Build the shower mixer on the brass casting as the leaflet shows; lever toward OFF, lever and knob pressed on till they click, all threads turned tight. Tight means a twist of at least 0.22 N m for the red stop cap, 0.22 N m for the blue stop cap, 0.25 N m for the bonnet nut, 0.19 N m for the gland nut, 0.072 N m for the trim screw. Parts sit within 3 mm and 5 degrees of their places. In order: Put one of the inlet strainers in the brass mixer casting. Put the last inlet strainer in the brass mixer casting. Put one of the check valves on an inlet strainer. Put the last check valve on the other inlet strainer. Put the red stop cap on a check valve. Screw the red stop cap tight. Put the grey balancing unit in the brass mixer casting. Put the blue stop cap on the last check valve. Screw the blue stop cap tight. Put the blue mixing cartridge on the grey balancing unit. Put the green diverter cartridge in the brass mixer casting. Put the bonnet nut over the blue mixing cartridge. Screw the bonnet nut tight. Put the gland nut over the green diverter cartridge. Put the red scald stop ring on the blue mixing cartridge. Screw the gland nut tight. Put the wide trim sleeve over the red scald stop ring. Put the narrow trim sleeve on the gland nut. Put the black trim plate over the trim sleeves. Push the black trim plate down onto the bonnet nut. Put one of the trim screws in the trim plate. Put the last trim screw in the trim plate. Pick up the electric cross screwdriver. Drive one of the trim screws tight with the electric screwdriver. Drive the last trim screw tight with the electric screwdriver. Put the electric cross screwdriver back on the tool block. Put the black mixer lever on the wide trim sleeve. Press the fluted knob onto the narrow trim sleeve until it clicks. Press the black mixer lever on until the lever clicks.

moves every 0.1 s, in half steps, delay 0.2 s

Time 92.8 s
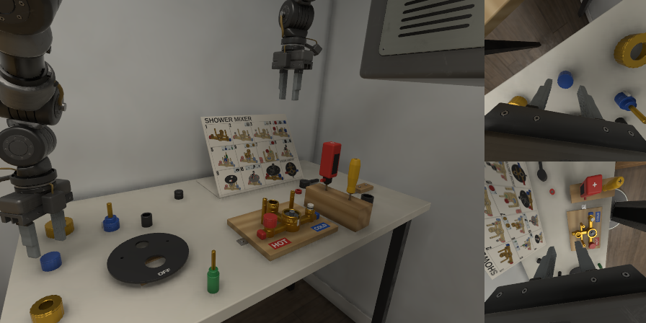C517 R535513447500600500564500423037e594426450 L404589367500600499518501598050e436477334

L500502500
L500512500
L500524500
L500534500
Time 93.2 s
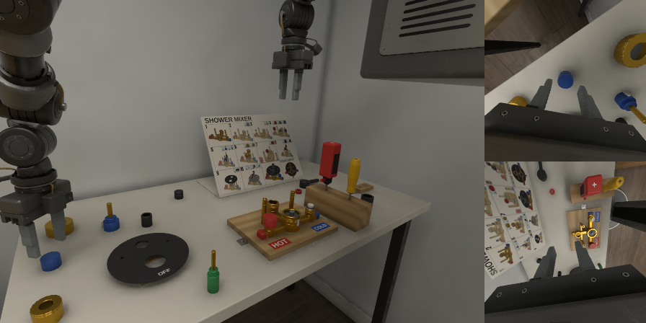C517 R535513447500600500564500423037e594426450 L404589367500600499518501598050e436477334

L501540503
L500534500
L500524500
L500510500
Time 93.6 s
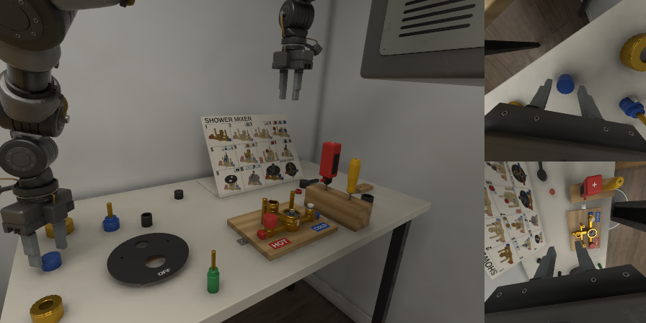C517 R535513447500600500564500423037e594426450 L404595367500600499518501598050e438482337

hold
hold
L500498500500500500481
hold
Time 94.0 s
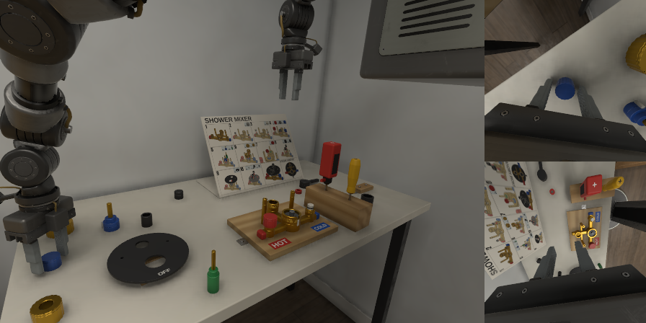C517 R535513447500600500564500423037e594426450 L404598367500600499519501598050e439484338

L500500500
hold
hold
hold
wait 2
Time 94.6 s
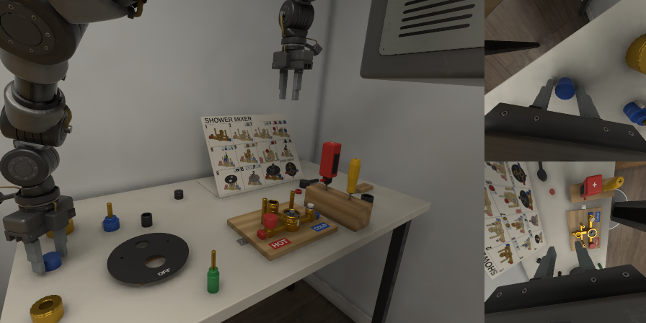C517 R535513447500600500564500423037e594426450 L404598367500600499519501598037e439484338

hold
L500500500500500500495
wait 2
R513516510e510500506 L508480501502498501500
R528534520500500500503e522504516 L519464506502494501500
R548556535e534516527 L551456517500484500500
R562570543 L585462529500476500500
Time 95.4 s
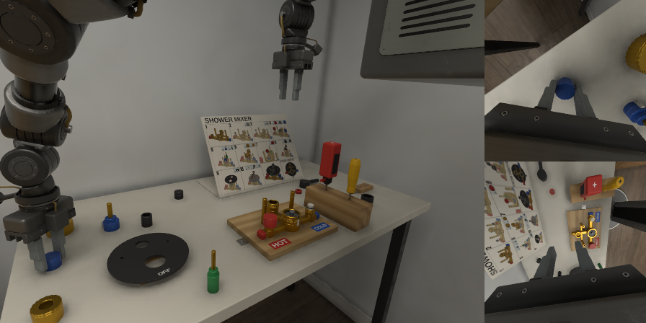C517 R536513447500600500564500423037e595426450 L404598367500600499519501598034e438484337

R570580551 L608468536500470500500
R572582552 L610474537500468500500
R570584551 L612478538499466497500e499492508
R568584550500502500500 L611480535499466497500e501496518
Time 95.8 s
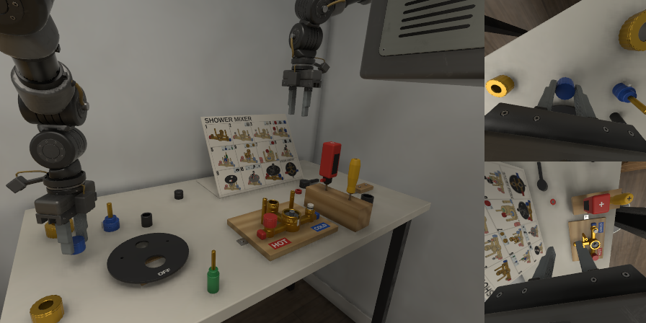C517 R547527456500600500564500423040e603432457 L418590371499600500504500600034e436477330

R566582549 L610480537501466498500e503500525
R570584551 L612480538501466498500
R570584551 L612478538500466500500
R570582551 L613478536498466499500
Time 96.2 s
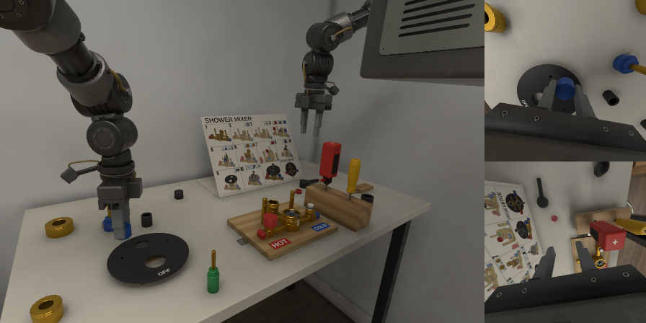C517 R560544466500600500563500423040e613443464 L440585379500600500480500598034e436476333

R566582549 L611480535498466499500
R566586549 L610480537501466498500
R563590546e541574506 L612480538500466500500e525514575
R557592541e537582500 L610480537500466500500e532514585
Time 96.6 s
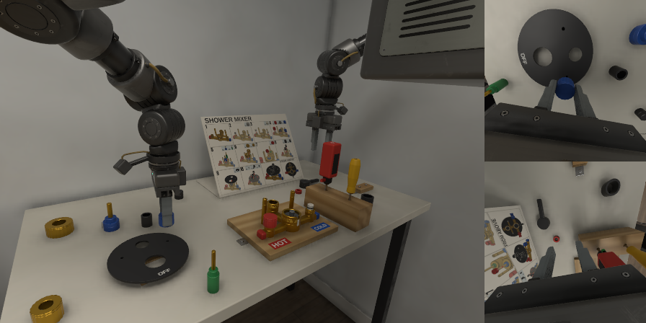C517 R574561476500600500563500423040e623454468 L463581386500600499458500591034e438479342

R543592531e526584494 L612478538500466500500e538514590
R530586521 L612478538501466498500e547514591
R513564510 L610478537499466497500e553496602
R503542503 L609480535498466499500e563478615
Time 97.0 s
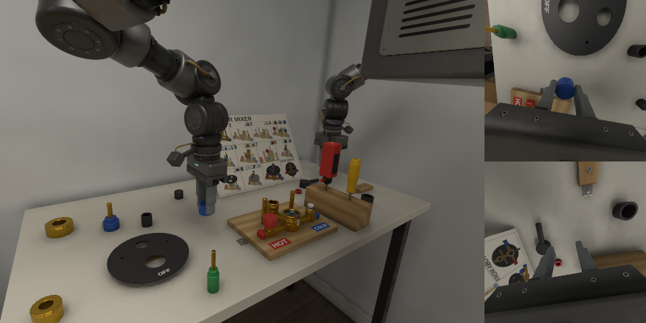C517 R585579484500600499563499423040e629470468 L485577394500600500439500579034e444482358

R498518499 L609480535500466500500e574466620
L611478535500466500500e584472611
R502500501 L612478538500466500500e591472603
L612478538498466499500e598476593
